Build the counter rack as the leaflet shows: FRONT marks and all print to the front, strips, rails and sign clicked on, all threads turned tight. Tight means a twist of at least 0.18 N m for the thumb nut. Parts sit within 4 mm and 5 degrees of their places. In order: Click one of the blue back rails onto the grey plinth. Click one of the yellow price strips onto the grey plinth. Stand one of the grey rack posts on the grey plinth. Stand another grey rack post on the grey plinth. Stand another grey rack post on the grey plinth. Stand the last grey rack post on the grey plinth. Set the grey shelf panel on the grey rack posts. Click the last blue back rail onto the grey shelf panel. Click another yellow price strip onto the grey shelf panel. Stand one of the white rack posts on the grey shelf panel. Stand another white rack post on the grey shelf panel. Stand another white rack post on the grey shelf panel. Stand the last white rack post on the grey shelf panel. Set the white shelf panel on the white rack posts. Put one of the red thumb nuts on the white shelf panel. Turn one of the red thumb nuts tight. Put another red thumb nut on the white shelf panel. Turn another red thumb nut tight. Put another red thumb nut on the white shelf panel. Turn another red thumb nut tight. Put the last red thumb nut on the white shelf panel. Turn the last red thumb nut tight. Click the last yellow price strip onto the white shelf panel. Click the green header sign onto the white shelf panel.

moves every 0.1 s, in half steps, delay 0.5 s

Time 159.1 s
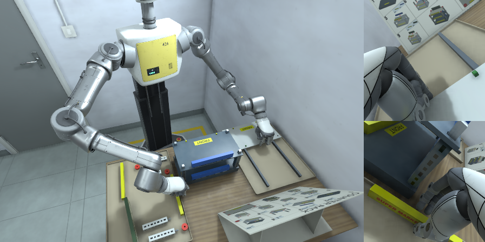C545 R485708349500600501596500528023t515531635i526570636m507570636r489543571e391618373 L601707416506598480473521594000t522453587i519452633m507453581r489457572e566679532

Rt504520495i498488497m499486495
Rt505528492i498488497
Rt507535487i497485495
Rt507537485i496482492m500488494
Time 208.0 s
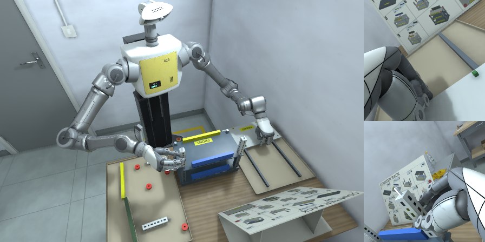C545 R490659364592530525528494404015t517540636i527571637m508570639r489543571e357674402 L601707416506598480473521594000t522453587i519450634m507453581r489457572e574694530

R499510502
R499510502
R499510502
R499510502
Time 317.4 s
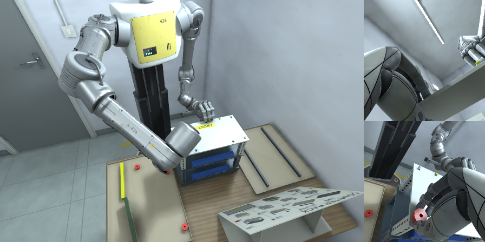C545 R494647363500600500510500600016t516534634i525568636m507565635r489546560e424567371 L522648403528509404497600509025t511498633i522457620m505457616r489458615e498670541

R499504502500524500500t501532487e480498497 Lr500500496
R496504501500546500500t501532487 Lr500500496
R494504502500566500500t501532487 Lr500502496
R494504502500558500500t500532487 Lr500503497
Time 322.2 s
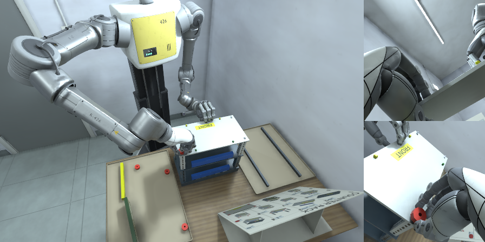C545 R493647362500600499595500531014t516535633i527568636m506562634r489546560e397556371 L522648403528509404497600509025t511498633i522457620m505457616r489457614e498671541

R498502507500518500500t500531487m500491496 Lr500500497
Rt499531487m500489495 Lr500498497
Rt499530487 Lr500498497
Rt499531487 Lr500499497
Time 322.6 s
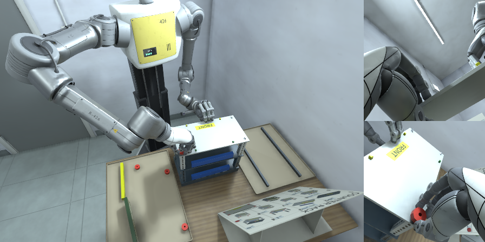C545 R493647362501600499598500521015t516535634i527568636m507562634r489546560e396554372 L522647403528509405498600509025t511498633i522458620m505457616r489460617e497670541

Rt499531487 Lr500501498
Rt499519493i497486495m500493497 Lr500502500
R499500504t500503499i499498499m500499499 Lr500503502
R499498504t500499500i500501500m500501500 Lr500505501
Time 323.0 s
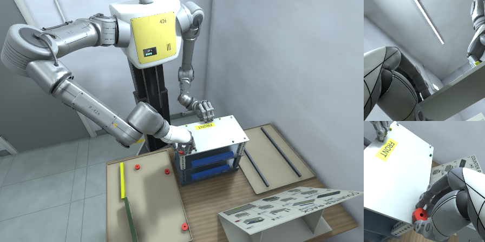C545 R492647363501600500600499507016t516535634i527568636m507565635r489546560e397550373 L521648403528509404497600509025t511498633i522458620m505457616r489458616e498671541

R499496504 Lr501506500
R499494504t500499500i499500500 Lr501506499
R499494504i499500500m500501500 Lr501505497
R501494504t499496500i499503500m500504500 Lr501505494
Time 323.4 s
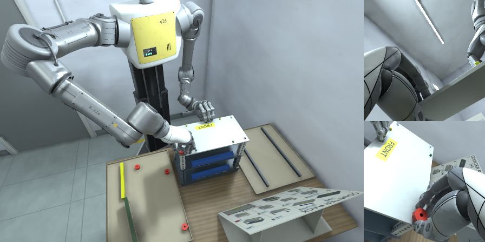C545 R492647363501600500600499507016t516534634i527568636m507565635r489546560e397550373 L522648403528509404497600509025t511498633i522457620m505456616r489457614e498671541

Rt499493500i499506499m500509499r500498504 Lr500503495
Rm501509499r500499506 Lr500502495
Rm501507500r500499506 Lr499501496
Ri500499500m500501501r500499506 Lr499501496
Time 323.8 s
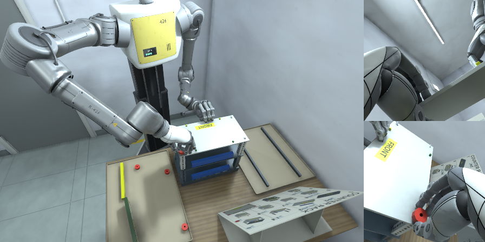C545 R492647363501600500600500506021t516533634i527571636m506567635r489546560e397549373 L522648403528509404497600509025t511498633i522458620m505457616r489459617e498671541

Rr500499505
Rr500499504 Lr500502498
R502496506m500499500 Lr501503500
Lr501505501
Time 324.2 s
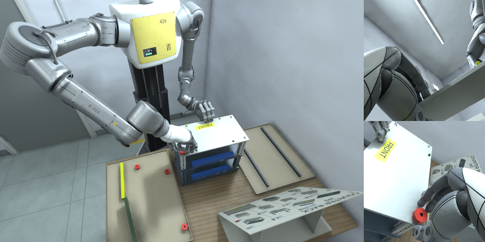C545 R492646363500600500600500506034t515526634i526577635m507576635r489545565e397548373 L521648403528509404497600509025t511498633i522458620m505457616r489458615e498671541

Lr501506500
Lr501505500
Lr501505498
R502498501 Lr500504496
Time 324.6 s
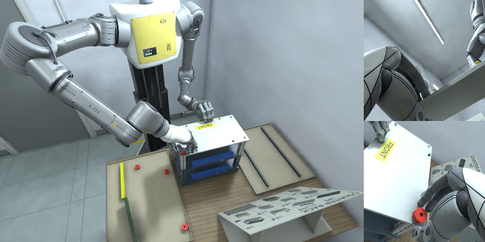C545 R492646363500600500600500506034t514526634i526575636m507576636r489543571e397548373 L522648403528509404497600509025t511498633i522458620m505457616r488458613e498671541

R502484501 Lr500503495
R501466504 Lr499501496
R481454508500490500500 Lr499500496
R457456511502478499500 Lr499501496
R437480512503468497500 Lr500502497
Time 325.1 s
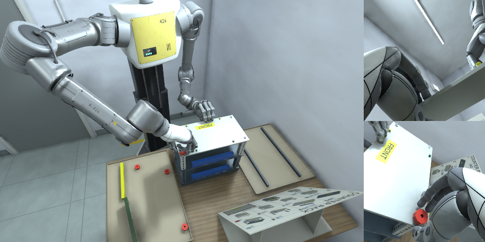C545 R492646364500600500600500506034t514526634i526575636m507576636r489543571e397548373 L522647404528509404498600509025t511498633i522458620m505457616r489459617e498671541

R424514516503464497500 Lr500503499
R422540517501462498500e445548504 Lr501503501
R428552519501462498500 Lr501504501
R439556520502462499500 Lr501504501
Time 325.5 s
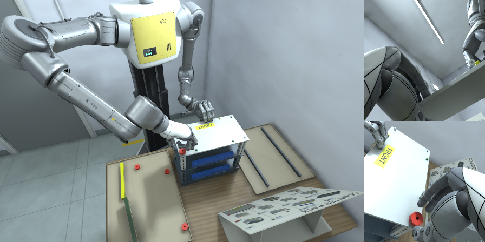C545 R491640364500600500600500508034t514526634i526575636m507576636r489543571e395545374 L522648403528509404497600509025t511498633i522458620m505457616r489458614e498671541

R445558518500462500500 Lr501504500
R449560517500462500500 Lr500504498
R451562519500462500500 Lr500504496
R456564519500462500500 Lr500503495
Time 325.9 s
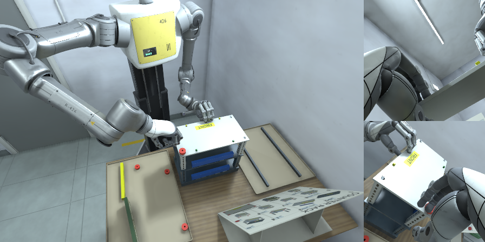C545 R477641366503600501595497533034t514526634i526575636m507576636r489543571e380551376 L521648403528509404497600509025t511498633i522457620m505457616r489458614e498670541

R460566518498462501500 Lr499501496
R468568520498462501500 Lr499500496
R475570520498462501500 Lr499501496
R485574519497462503500 Lr500502496
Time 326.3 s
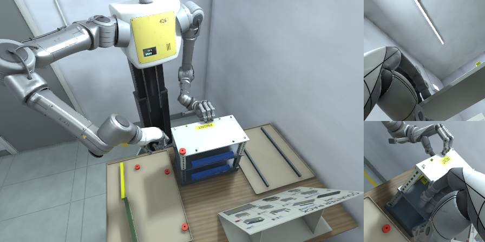C545 R464654370503600502582496557034t514526634i526575636m507576636r489543571e375561376 L521648403528509404497600509025t511498633i522458620m505457616r489459617e498670541

R497580518497462503500 Lr500503498
R525576513497464503500 Lr501504500
R552568507497464503500 Lr501505501
R568550503497470503500 Lr501506500
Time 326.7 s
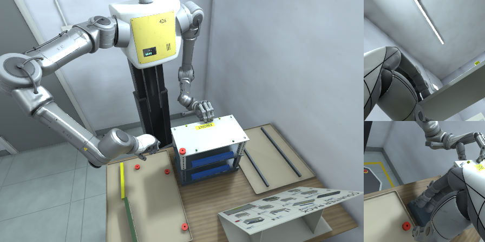C545 R456668373503600502563496578034t514526634i526575636m507576636r489543571e376570375 L521648403528509404497600509025t511498633i522458620m505457616r488458614e498670541

R572532497496480501500 Lr501505500
R562516496498490501500
R545510497 Lr500504496
R525506499 Lr500502495
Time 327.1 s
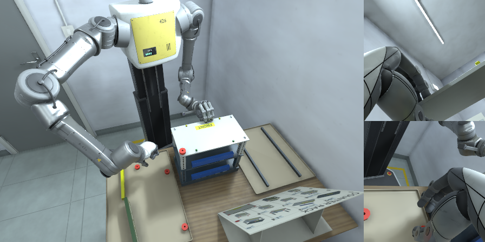C545 R455685376502600502539498592034t514526634i526575636m507576636r489543571e386581372 L521648403528509404497600509025t511498633i522458620m505457616r489458613e498670541

R511502501 Lr500500496
Lr499500496
Lr499501496
Lr499502497
